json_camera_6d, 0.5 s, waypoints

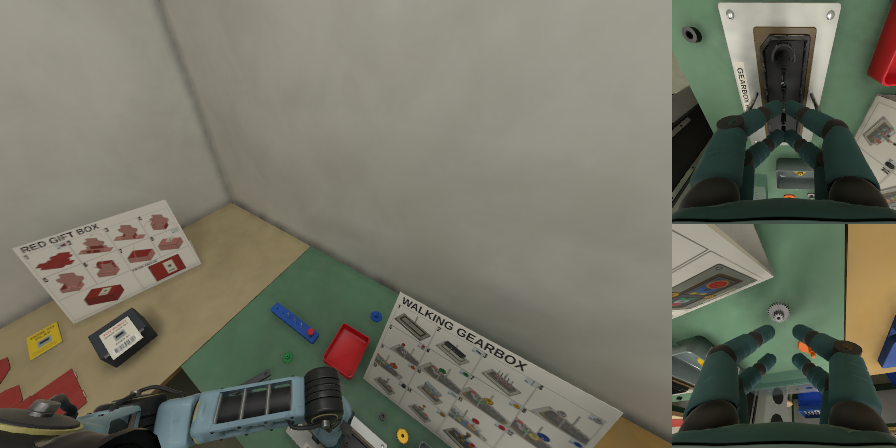R 381 602 412, -26 83 49, 57 54 -62, 17, tips 19 -17 131, 19 17 131, -19 17 131, -19 -17 131. L -1 478 521, 10 81 58, 58 -52 63, 0, tips 19 8 131, 19 -8 131, -19 -6 131, -19 7 131. Base. Camera 779, 0 -76 -65
{"right": {"position": [0.381, 0.602, 0.412], "rotation": [0.782, -0.120, 0.611, 0.567, 0.544, -0.619], "gripper": 0.017, "thumb": [0.019, -0.017, 0.131], "index": [0.019, 0.017, 0.131], "middle": [-0.019, 0.017, 0.131], "ring": [-0.019, -0.017, 0.131]}, "left": {"position": [-0.001, 0.478, 0.521], "rotation": [-0.809, -0.275, 0.520, 0.580, -0.521, 0.626], "gripper": 0.000, "thumb": [0.019, 0.008, 0.131], "index": [0.019, -0.008, 0.131], "middle": [-0.019, -0.006, 0.131], "ring": [-0.019, 0.007, 0.131]}, "base": [0.000, 0.000, 0.000]}

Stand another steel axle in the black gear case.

{"right": {"position": [0.381, 0.602, 0.412], "rotation": [0.782, -0.120, 0.611, 0.567, 0.543, -0.619], "gripper": 0.018, "thumb": [0.019, -0.017, 0.131], "index": [0.019, 0.017, 0.131], "middle": [-0.019, 0.017, 0.131], "ring": [-0.019, -0.017, 0.131]}, "left": {"position": [0.000, 0.486, 0.526], "rotation": [-0.809, -0.279, 0.517, 0.580, -0.519, 0.628], "gripper": 0.000, "thumb": [0.019, 0.004, 0.129], "index": [0.019, -0.001, 0.129], "middle": [-0.019, -0.001, 0.129], "ring": [-0.019, 0.003, 0.129]}, "base": [0.000, 0.000, 0.000]}
